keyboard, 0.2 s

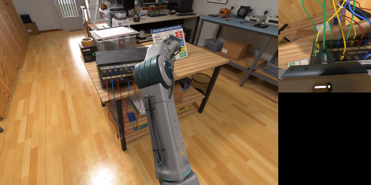R 137 434 777, -13 88 46, -97 0 -26, 13. Base. Head -11 39. Camera 1316, 0 63 78, 100 0 0

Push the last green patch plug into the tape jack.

> f1 w1 x13
